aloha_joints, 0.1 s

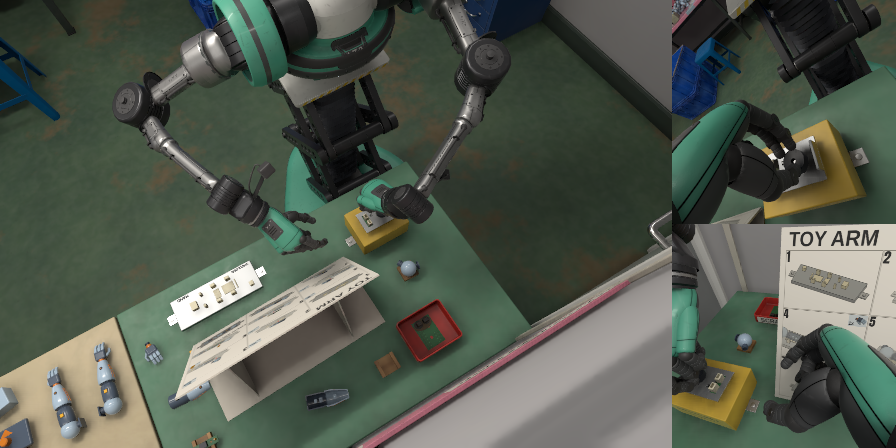R joints -33 58 33 129 88 -47 25, 403 -262 153, 1 65 -76, 100 -1 0, 26, tips 15 18 124, 15 76 125, 6 43 74, -10 40 66, -21 39 59. L joints 87 -1 -91 61 115 -95 -108, 408 -95 103, 2 0 -100, 99 16 2, 15, tips 17 -32 123, 24 -62 125, 6 -61 125, -10 -41 60, -21 -39 54. Torso joints 228. Base. Camera 789 -367 1070, -38 15 -91, 49 87 -6
[1.524, -0.023, -1.590, 1.070, 2.006, -1.661, -1.879, 0.15, 0.017, -0.032, 0.123, 0.024, -0.062, 0.125, 0.006, -0.061, 0.125, -0.010, -0.041, 0.060, -0.021, -0.039, 0.054, -0.568, 1.012, 0.571, 2.256, 1.530, -0.823, 0.431, 0.28, 0.015, 0.018, 0.124, 0.015, 0.076, 0.125, 0.006, 0.043, 0.074, -0.010, 0.040, 0.066, -0.021, 0.039, 0.059, 0.228, 0.000, 0.000, 0.000]

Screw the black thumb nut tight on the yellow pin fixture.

[1.515, 0.017, -1.578, 1.116, 2.007, -1.607, -1.781, 0.24, 0.019, -0.026, 0.124, 0.024, -0.066, 0.125, 0.006, -0.063, 0.125, -0.010, -0.041, 0.062, -0.021, -0.039, 0.055, -0.566, 1.016, 0.569, 2.257, 1.527, -0.822, 0.438, 0.27, 0.015, 0.018, 0.124, 0.015, 0.075, 0.125, 0.007, 0.043, 0.075, -0.010, 0.040, 0.066, -0.021, 0.039, 0.060, 0.227, 0.000, 0.000, 0.000]
